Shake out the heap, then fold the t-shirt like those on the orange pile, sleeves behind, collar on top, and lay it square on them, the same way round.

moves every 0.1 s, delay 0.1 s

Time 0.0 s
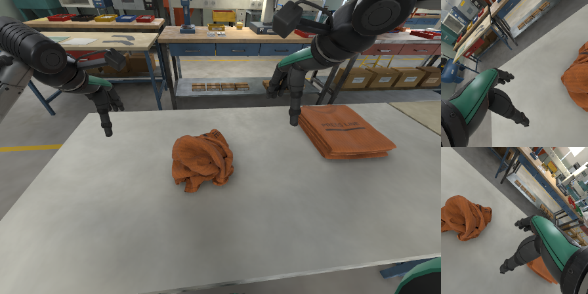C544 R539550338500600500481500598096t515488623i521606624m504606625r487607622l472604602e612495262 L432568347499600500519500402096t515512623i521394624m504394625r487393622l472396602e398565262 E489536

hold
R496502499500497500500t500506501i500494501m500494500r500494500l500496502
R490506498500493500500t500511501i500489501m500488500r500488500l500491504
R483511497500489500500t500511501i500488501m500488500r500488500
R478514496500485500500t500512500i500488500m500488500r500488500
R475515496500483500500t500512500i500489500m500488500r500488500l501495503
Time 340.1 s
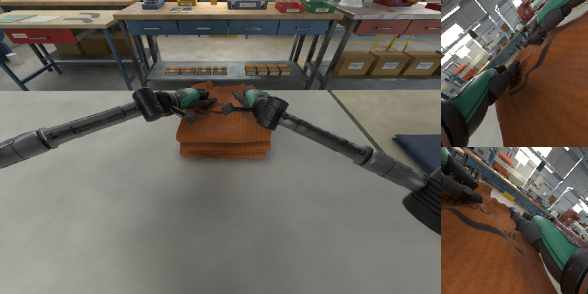C548 R526593376494590544502456590000t564596580i523580605m505584610r487579606l469569591e595565278 L481594376516591539454542422000t564405580i523419605m504417611r486421606l468431592e401553279 E500536

Rm500500501
Rr501499499
Lm501500500
Rr501498499 L500500499
R499499499r500499500
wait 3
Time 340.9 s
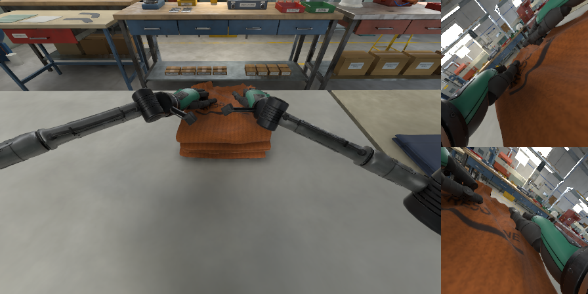C548 R526593376494590544502456590000t564596580i523580605m505584611r487578606l469569591e594565278 L481594375516591539454542422000t564405580i523419605m505416611r486421606l468431592e401553279 E500536

hold
R500500497r499499500 L500499497
R500500494e504497499 L500499494m499500501
R501500493 L500499493
R501499494m500499499 L500499493
R500500493 L500500493
R500500493 L501500493
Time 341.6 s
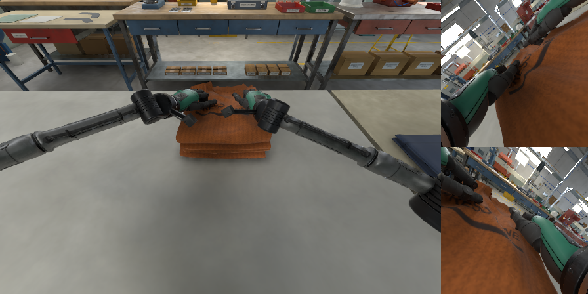C548 R526593373494589544502456590000t564596580i523580605m505584611r486578606l469569591e596565277 L481593373516591539454542422000t564405580i523419605m504415612r486421606l468431592e400553278 E500536

R500500493500499500500 L500500493m501501499
R501500494r501500500 L500499494
L500499496
R500498499m501500500 L500498498
R499492500 L500492500
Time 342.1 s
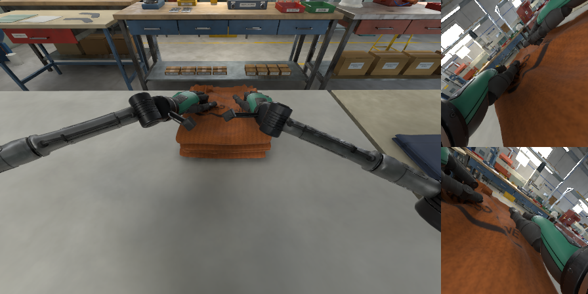C548 R526593371494589544501456590000t564596580i523580605m505584611r487578606l469569591e598565276 L481593370516591539454542422000t564405580i523419605m505416611r486421606l468431592e398553276 E500536

R499485501 L500485501
R500481501m500500501 L500481501
R501481501 L500481501
R502481502m499500500 L499480502
R502481503 L498481502
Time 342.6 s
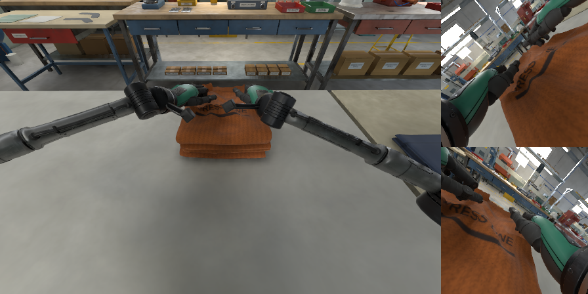C548 R526585371494590544501456590000t564596580i523580605m506584611r487578606l469569591e598562277 L481585370517591539454542422000t564405580i523419605m505416611r486421606l468431592e398550277 E500536

R503481502 L497481503e499487502
R503481502 L497481503
R503481502 L497480503
R503482503e502490504 L497482502
R503481503 L497482502
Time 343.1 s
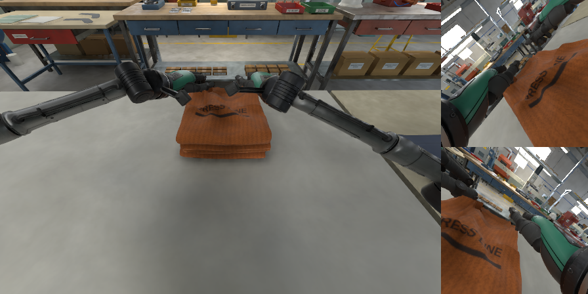C548 R528576373494590544501456590000t564596580i523580605m505584611r487578606l469569591e598558279 L480575372517591539454542422000t564405580i523419605m505416611r486421606l468431592e397544278 E500536

R504482503 L497482502
R502488501 L498488502
hold
hold
hold
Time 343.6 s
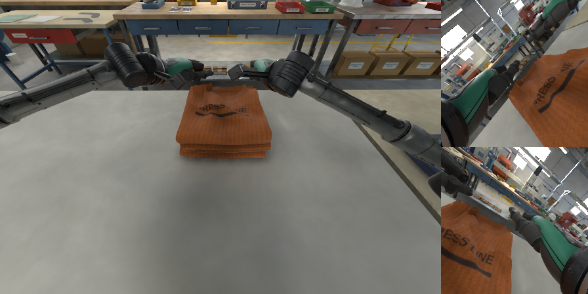C548 R529569374494590544502456590000t564596580i523580605m505584611r487578606l469569591e599555279 L479570373517591538454542421000t564405580i523419605m505416611r486421606l468431592e397542278 E500536

R499505511 L501506506
R498510522 L503513513
R497514527 L503517517
R497515526 L502518518
R498518523 L502519518500500500500
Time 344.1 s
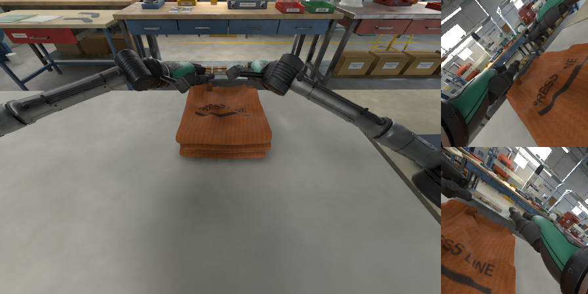C548 R528575383494590544501456590000t564596580i523580605m505584611r487578606l469569591e593557283 L480576379517591538454541421000t564405580i523419605m505416611r486421606l468431592e401545281 E500536

R499521520 L502521517
R500524516e489505503 L501522516
R500525512e491505502 L500521515
R500519508 L500515512
R500512504 L499509508
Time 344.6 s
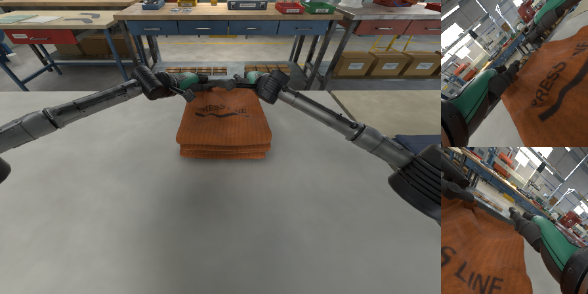C548 R527587392494590544501456590000t564596580i523580605m505584611r487578606l469569591e587560285 L480587388517591538454541421000t564405580i523419605m505416611r486421606l468431592e408549285 E500536

R500506502 L499506507
R500505501 L499506506
R500506501 L500506506
R500507502 L499506507
R500507502 L499506507
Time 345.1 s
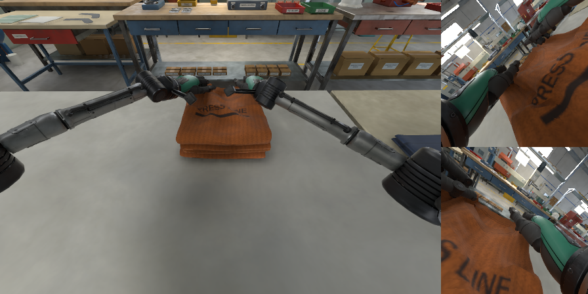C548 R527590393494590544501456590000t564596580i523580605m505584611r487578606l469569591e586562285 L480590392516591538454541421000t564405580i523419605m505416611r486421606l468431592e411550286 E500536

R500506502 L499506507
R500505502 L500506507
R500505502 L499505507
R500504503 L499503506
R500502504 L498502506m500499500
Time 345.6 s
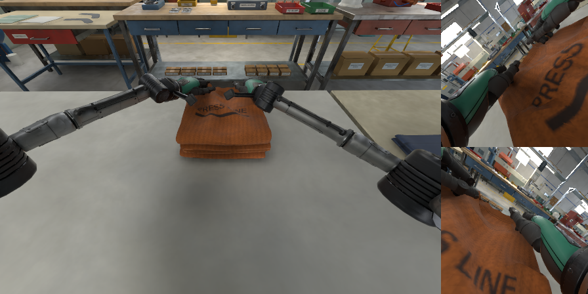C548 R527593394494590544501456590000t564596580i523580605m505584611r487578606l469569591e585563285 L479593395516591538454542422000t564405580i523419605m505417611r486421606l468431592e414550288 E500536

R500500505 L498501507
R500500505r499501500 L498501507m499499501
R500500505 L499501507
R500500505 L498501507e505496504
R500500506 L498501507r501500499
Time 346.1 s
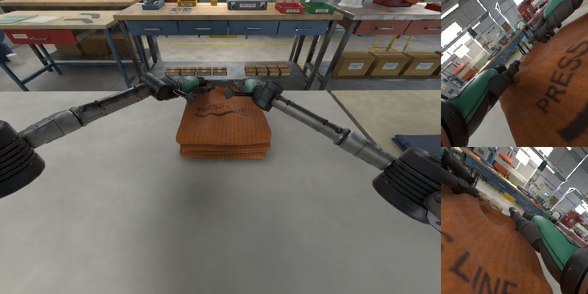C548 R528593397494589544501456590000t564596580i523580605m505584611r486579606l469569591e583562286 L478593399516591539454542422000t564405580i523419605m504416611r486422606l468431592e417549290 E500536

R500500506 L498501507
R500500505 L498501507
R499501505 L498501507
R500501505 L498501507
R500500505 L498502506r499500501
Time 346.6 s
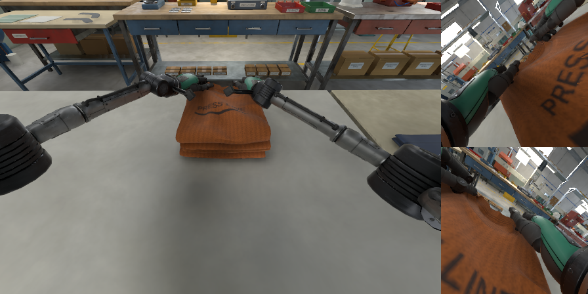C548 R527593400494589544501456590000t564596580i523580605m505584611r486579606l469569591e581562287 L477593402516591539454542422000t564405580i523419605m504416611r488422605l468431592e420549291 E500536

L499501504m501499501
hold
hold
Lr500499501
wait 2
R500502500 L500501500499500500500m499500500
R500503499
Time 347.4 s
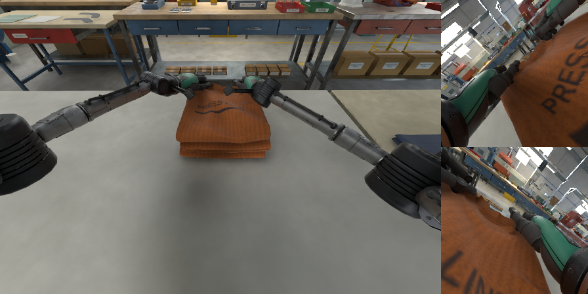C548 R528593400494589544501456590000t564596580i523580605m505584611r486579606l469569591e580562287 L477593403516591539454542422000t564405580i523419605m505416612r487422606l468431592e421549291 E500536

R500504499 L501501500
R500504499
R500504498499501500500r501499500
R500505499m500500501 L501501501r500500499
R501505501 L501501500
